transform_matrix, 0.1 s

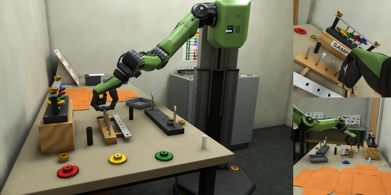R 534 -602 64, 3 -9 -100, 31 -95 9, 0, tips 18 37 106, 19 53 108, 7 44 66, -10 41 58. Base. Camera 1292 -428 312, -97 -2 -24, -2 100 0
matrix: 0.952 0.306 0.025 0.534 0.307 -0.948 -0.086 -0.602 -0.002 0.090 -0.996 0.064; gripper: 0.000; thumb: 0.018 0.037 0.106; index: 0.019 0.053 0.108; middle: 0.007 0.044 0.066; ring: -0.010 0.041 0.058
base: 0.000 0.000 0.000

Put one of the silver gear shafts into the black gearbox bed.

matrix: 0.962 0.270 0.023 0.534 0.271 -0.959 -0.087 -0.596 -0.001 0.090 -0.996 0.091; thumb: 0.018 0.040 0.104; index: 0.019 0.051 0.106; middle: 0.007 0.044 0.064; ring: -0.010 0.042 0.057
